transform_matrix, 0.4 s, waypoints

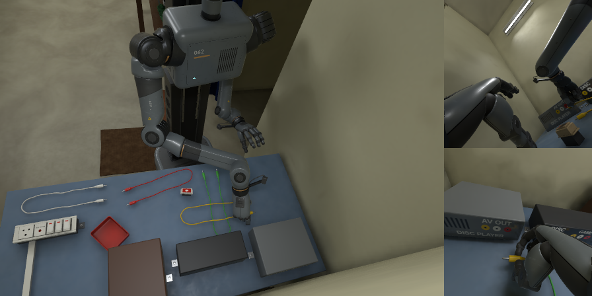R 591 -1 32, 9 36 -93, 82 -55 -14, 0, tips 16 35 107, 25 55 108, 6 44 68, -13 40 60. L 336 133 98, 94 0 -35, -35 0 -94, 96, tips 17 13 122, 29 -106 123, 6 -107 125, -18 -107 121. Base. Camera 791 -381 1049, -44 34 -83, 42 90 15
right matrix: 0.562 0.823 0.085 0.591 0.754 -0.552 0.356 -0.001 0.340 -0.136 -0.931 0.032; gripper: 0.000; thumb: 0.016 0.035 0.107; index: 0.025 0.055 0.108; middle: 0.006 0.044 0.068; ring: -0.013 0.040 0.060
left matrix: -0.001 -0.349 0.937 0.336 -1.000 0.005 0.000 0.133 -0.005 -0.937 -0.349 0.098; gripper: 0.096; thumb: 0.017 0.013 0.122; index: 0.029 -0.106 0.123; middle: 0.006 -0.107 0.125; ring: -0.018 -0.107 0.121
base: 0.000 0.000 0.000

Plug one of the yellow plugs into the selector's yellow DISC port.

right matrix: 0.709 0.699 0.092 0.576 0.632 -0.688 0.356 -0.001 0.312 -0.195 -0.930 0.048; gripper: 0.001; thumb: 0.019 0.040 0.105; index: 0.025 0.049 0.105; middle: 0.006 0.044 0.065; ring: -0.013 0.041 0.058
left index: 0.029 -0.106 0.124
